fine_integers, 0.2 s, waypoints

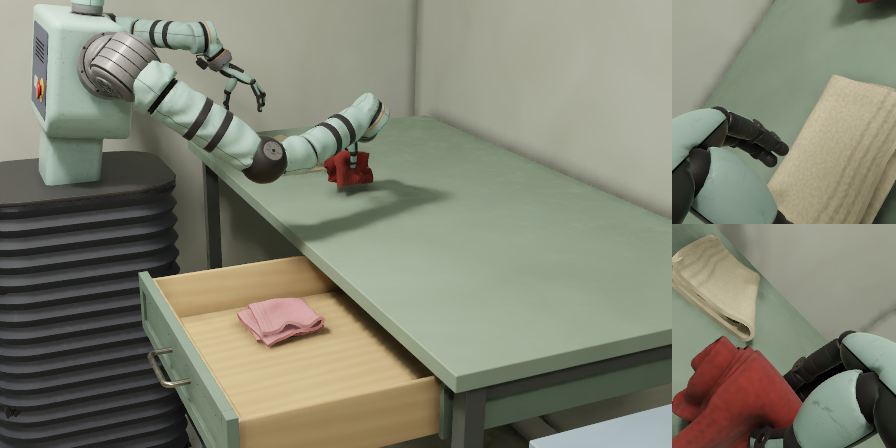R 595 -70 877, 9 30 -95, 25 92 31, 16, tips 13 21 105, 18 50 106, 3 49 106. L 450 271 943, 0 0 -100, -96 29 0, 70, tips 13 2 104, 17 -81 105, 3 -81 105. Base. Camera -249 -1935 1445, 37 87 -33, 92 -40 0
59550,-7019,87728,4129,30311,4804,1584,1259,2102,10505,1805,5013,10624,347,4880,10646,44982,27091,94310,18698,-25233,-31,6995,1258,194,10439,1736,-8056,10548,321,-8067,10519,0,0,0

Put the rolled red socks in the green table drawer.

59137,-7266,91141,4181,30689,3144,84,1264,2415,10405,1805,4160,10523,347,4128,10546,44995,27088,94293,18696,-25227,-37,6987,1258,268,10444,1733,-8088,10537,296,-8064,10543,3,-1,0
